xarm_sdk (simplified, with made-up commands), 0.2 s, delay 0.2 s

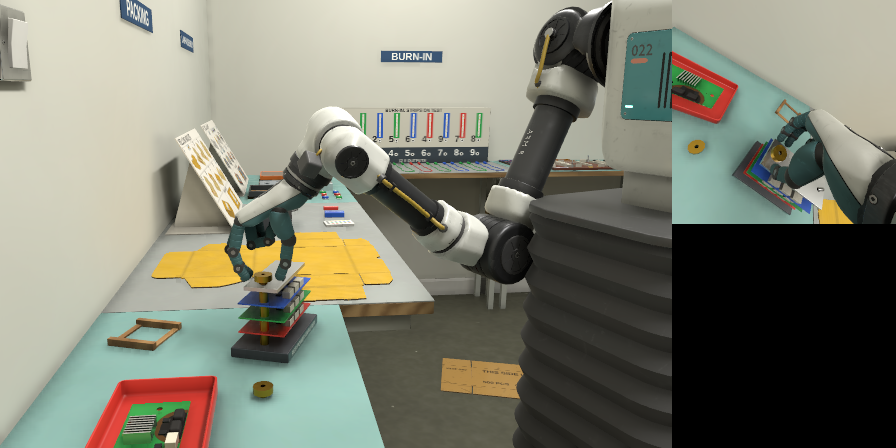R 500 -281 932, 0 0 -100, 84 -54 0, 35, tips 15 21 124, 24 71 125, 6 71 125, -10 40 62, -22 40 56. Base. Camera 757 500 1190, -42 -88 -22, -90 43 0
arm.set_servo_cartesian([499.8, -281.1, 931.7, -179.8, 0.0, 57.5])
arm.set_gripper_position(309)
arm.move_thumb(14.5, 21.4, 124.3)
arm.move_index(23.7, 71.3, 125.1)
arm.move_middle(5.9, 71.3, 125.2)
arm.move_ring(-9.9, 39.9, 62.4)
arm.move_little(-21.7, 39.6, 56.3)
base.move(0.0, 0.0, 0.0)

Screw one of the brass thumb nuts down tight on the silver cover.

arm.set_servo_cartesian([499.5, -281.6, 930.7, -179.7, 0.0, 106.3])
arm.move_thumb(14.4, 21.7, 124.3)
arm.move_index(23.7, 71.5, 125.0)
arm.move_middle(5.8, 70.7, 124.4)
arm.move_ring(-9.9, 39.9, 65.6)
arm.move_little(-21.8, 40.0, 57.7)
base.move(0.0, 0.2, 0.0)
